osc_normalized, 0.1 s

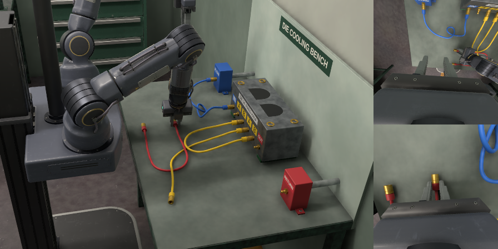R 407 119 16, 2 34 -94, 100 -6 0, 18. L 484 299 347, 0 0 -100, 0 -100 0, 40. Base. Camera 42 -1366 1034, 22 80 -56, 97 -25 3

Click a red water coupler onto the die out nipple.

[-0.001, 0.000, 0.063, 0.000, 0.000, 0.000, 0.82, 0.000, 0.000, 0.000, 0.000, 0.000, 0.000, 0.28, 0.000, 0.000, 0.000]
